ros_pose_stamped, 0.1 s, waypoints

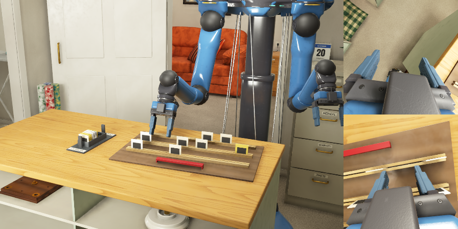R 599 -297 91, 43 -2 -90, -3 -100 1, 62. L 411 344 147, 44 17 -88, 36 -93 0, 94. Base. Camera 1997 205 629, -91 -30 -30, -31 95 1
right_pose: {position: {x: 0.5991, y: -0.2969, z: 0.0906}, orientation: {x: 0.975, y: -0.012, z: 0.221, w: 0.007}}
right_gripper: {position: 0.0622}
left_pose: {position: {x: 0.4107, y: 0.3436, z: 0.1468}, orientation: {x: -0.953, y: -0.176, z: -0.242, w: 0.045}}
left_gripper: {position: 0.0940}
base: {forward: 0.0000, left: 0.0000, turn_left: 0.000}

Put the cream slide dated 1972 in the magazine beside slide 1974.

right_pose: {position: {x: 0.6054, y: -0.2488, z: 0.0883}, orientation: {x: 0.975, y: -0.007, z: 0.223, w: 0.000}}
left_pose: {position: {x: 0.4110, y: 0.3433, z: 0.1467}, orientation: {x: -0.954, y: -0.176, z: -0.240, w: 0.045}}
base: {forward: 0.0003, left: 0.0001, turn_left: 0.001}
